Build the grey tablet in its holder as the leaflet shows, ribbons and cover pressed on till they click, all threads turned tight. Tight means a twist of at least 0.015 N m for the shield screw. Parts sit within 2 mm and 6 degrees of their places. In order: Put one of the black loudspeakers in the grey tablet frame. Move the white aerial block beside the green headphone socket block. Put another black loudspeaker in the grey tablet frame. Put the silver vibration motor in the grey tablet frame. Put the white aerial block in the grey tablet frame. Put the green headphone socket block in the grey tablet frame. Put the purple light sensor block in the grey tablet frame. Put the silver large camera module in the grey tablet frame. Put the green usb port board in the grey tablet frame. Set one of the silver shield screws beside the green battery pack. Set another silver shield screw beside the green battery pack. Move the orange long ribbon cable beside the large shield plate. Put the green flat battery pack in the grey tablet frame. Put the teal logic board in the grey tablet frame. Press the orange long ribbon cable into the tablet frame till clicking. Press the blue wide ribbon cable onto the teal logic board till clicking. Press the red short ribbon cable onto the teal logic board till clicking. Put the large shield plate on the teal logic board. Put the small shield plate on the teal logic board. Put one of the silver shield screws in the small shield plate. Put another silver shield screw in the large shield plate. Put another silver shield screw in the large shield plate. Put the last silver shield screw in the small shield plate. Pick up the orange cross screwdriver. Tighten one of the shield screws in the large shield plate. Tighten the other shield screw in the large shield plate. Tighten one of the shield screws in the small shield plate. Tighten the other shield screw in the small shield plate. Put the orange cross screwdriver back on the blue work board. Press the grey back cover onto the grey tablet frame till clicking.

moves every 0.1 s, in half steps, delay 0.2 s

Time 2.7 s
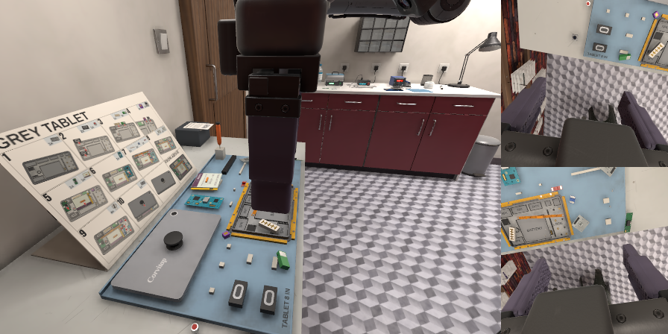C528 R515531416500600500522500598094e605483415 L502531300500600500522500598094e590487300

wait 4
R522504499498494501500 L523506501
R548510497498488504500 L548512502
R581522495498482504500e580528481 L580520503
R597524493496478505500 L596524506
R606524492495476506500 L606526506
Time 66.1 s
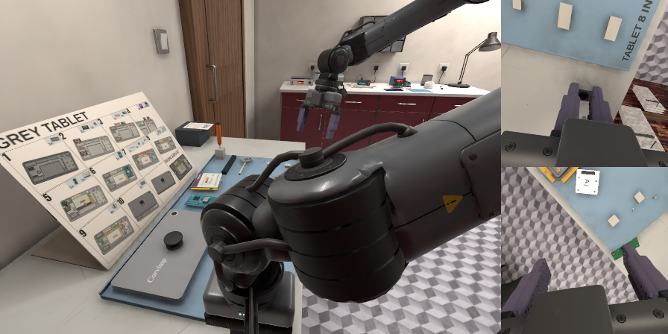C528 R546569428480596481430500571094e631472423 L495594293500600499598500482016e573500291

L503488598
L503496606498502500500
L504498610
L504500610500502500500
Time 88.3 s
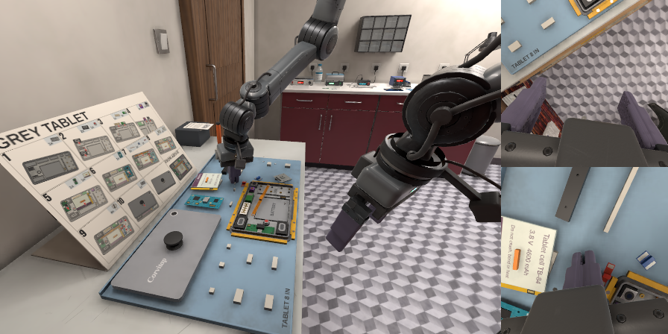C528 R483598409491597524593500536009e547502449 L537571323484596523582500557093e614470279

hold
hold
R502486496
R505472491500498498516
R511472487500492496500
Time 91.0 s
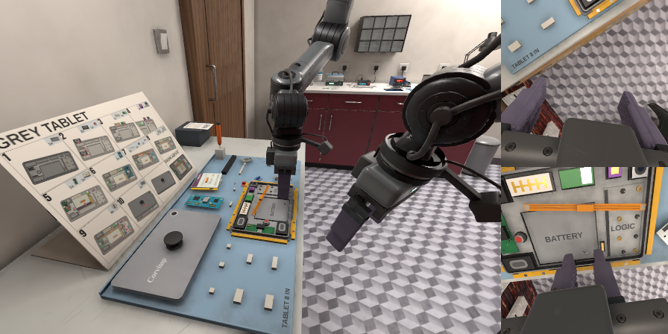C528 R517591378500600500517500599025e557503450 L537571323484596523582500557093e614470279

R500500500500500500497
hold
R500500500500500500497
hold
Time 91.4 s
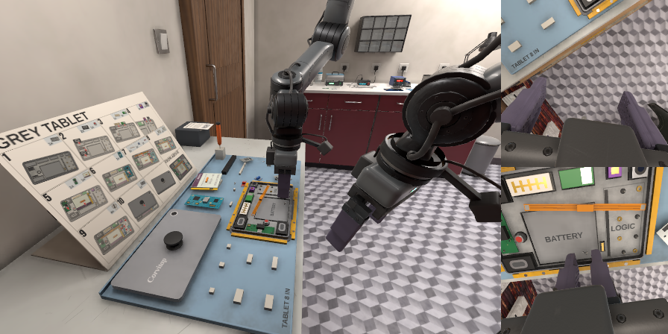C528 R517591378500600500517500599019e557503450 L537571323484596523582500557093e614470279

hold
R500502500500502500500
R500512500500508500500
R500522500500514500500
R500530502500516500500
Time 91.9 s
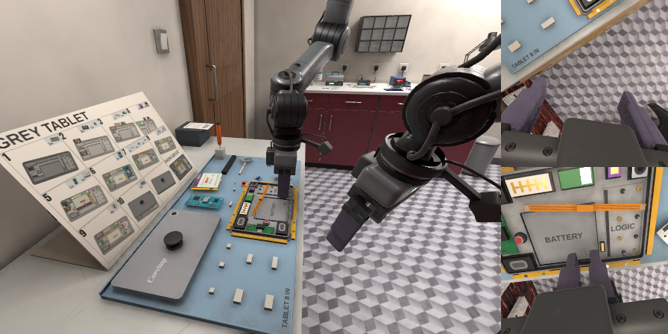C528 R517591378500600500518500598016e557503450 L537571323484596523582500557093e614470279

R500530502500514500500
R500524500500508500500
R500514500
R500506500
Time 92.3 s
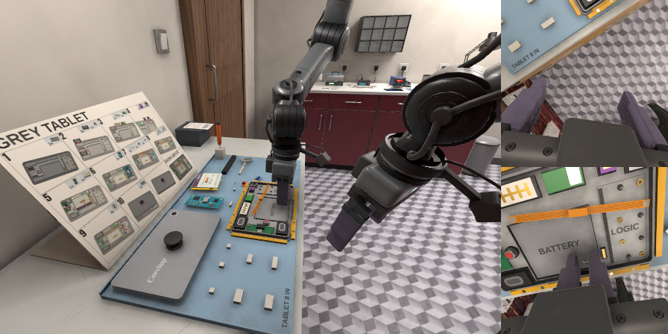C528 R517598379500600500528500596016e556503449 L537571323484596523582500557093e614470279

hold
hold
R500500500500500500497
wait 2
R500500500500500500497
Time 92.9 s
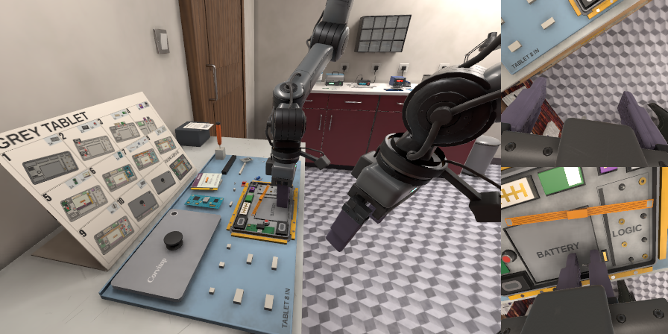C528 R517599379500600500529500596016e555504448 L537571323484596523582500557093e614470279

hold
R500500500500500500497
hold
hold
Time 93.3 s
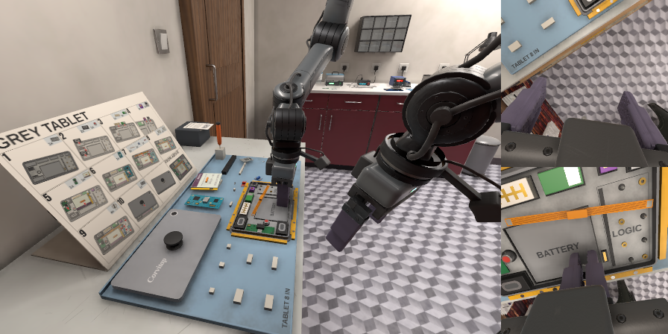C528 R517599379500600500529500596009e555504448 L537571323484596523582500557093e614470279

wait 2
R500484500
R498470500
R493470507500494500500
R483478516500486500500
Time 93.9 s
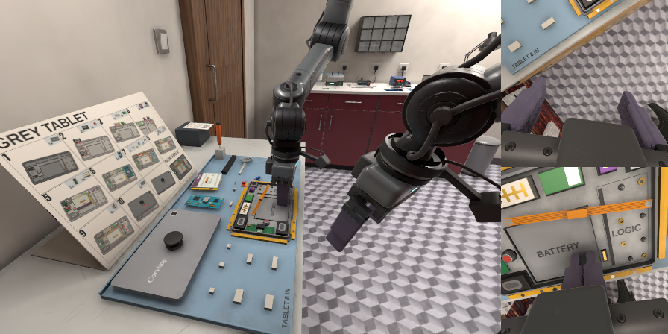C528 R517598378500600500529500596007e556504448 L537571323484596523582500557093e614470279

R461484536500468500500
R439488554500450500500e460492524
R424494567500440500500e442486527
R420498571500436500500e434480528
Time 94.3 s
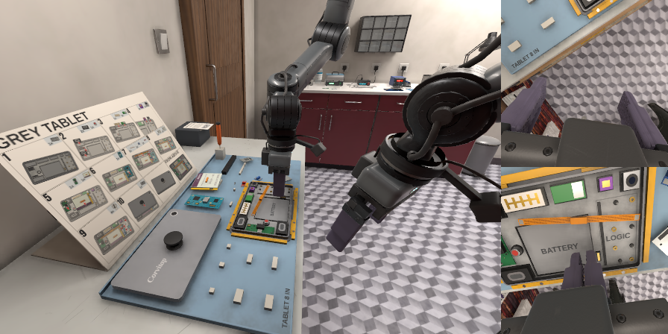C528 R513592382500600500516500599007e556503451 L537571323484596523582500557093e614470279

R422500569500436498500e428474528
R422504569500436498500
R427514563500442500500
R439524556500450500500
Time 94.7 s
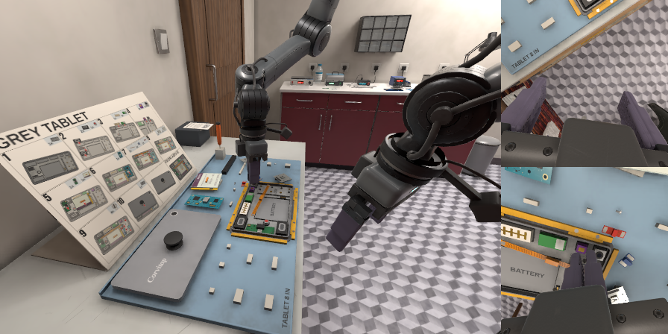C528 R496592397500600500469500595007e542499458 L537571323484596523582500557093e614470279

R455528538500462500500
R468524525500476500500
R487520511500488500500
R498518502
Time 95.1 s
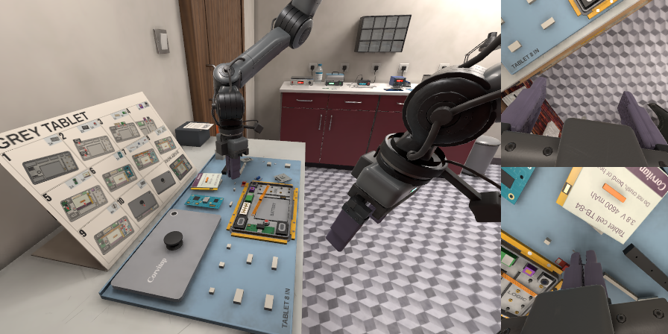C528 R482596410500600500435500576007e529493461 L537571323484596523582500557093e614470279

hold
R500502500
hold
hold
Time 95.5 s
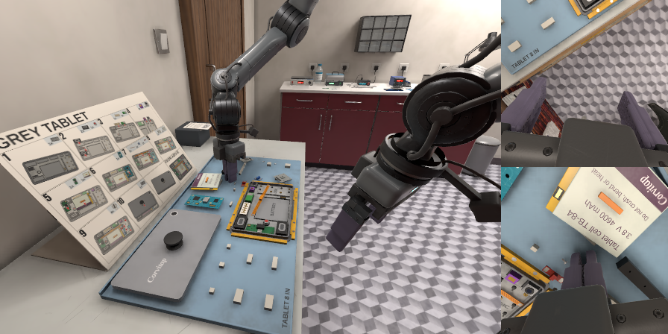C528 R480600411501600500431500573007e527493459 L537571323484596523582500557093e614470279

R500500500500500500505
hold
hold
hold
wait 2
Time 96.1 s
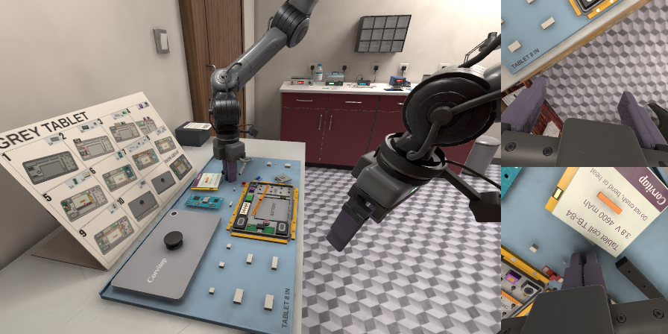C528 R480600411500600500431500573011e527493459 L537571323484596523582500557093e614470279

hold
hold
hold
hold
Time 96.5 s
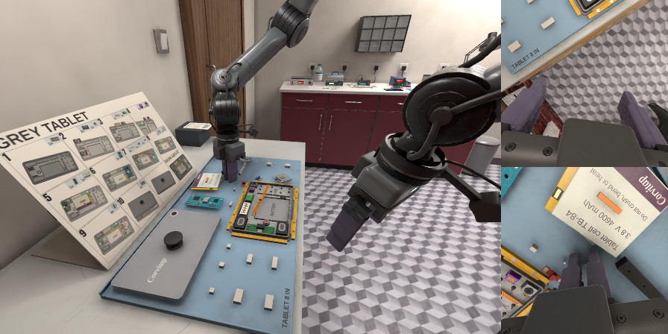C528 R480600411500600500431500573012e527493459 L537571323484596523582500557093e614470279

hold
R500486500
R502470498500500500506
R507468491502496500500
R520474476502488500500
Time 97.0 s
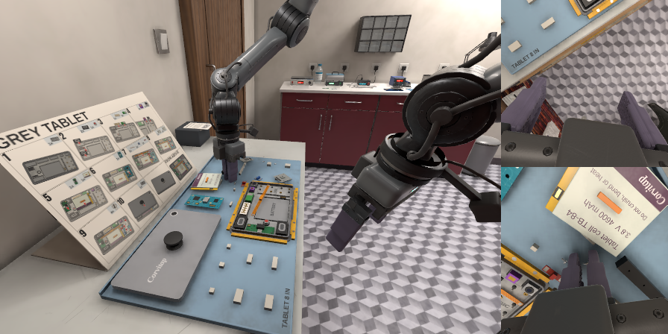C528 R480598411500600500431500573012e528492460 L537571323484596523582500557093e614470279

R541478446502476502500
R563480422502464502500
R576480409502458500500
R574480411504458500500
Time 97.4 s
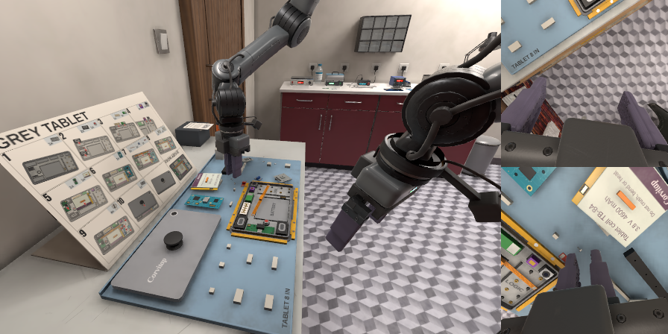C528 R485592405499600501425499566018e529493461 L537571323484596523582500557093e614470279

R560482426504466500500
R543486446502474500500
R524492474502486500500
hold
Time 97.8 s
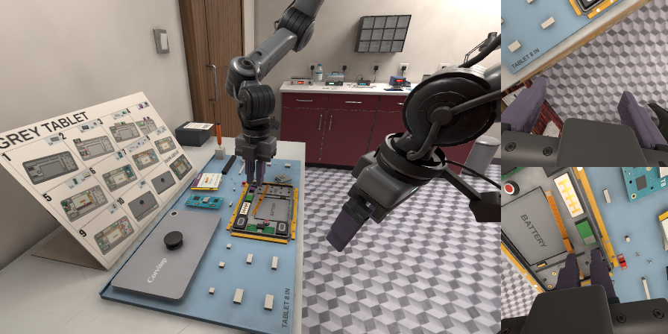C528 R500588386498600503409497541018e531496453 L537571323484596523582500557093e614470279

R500500500500500498500
Re492496501
hold
hold
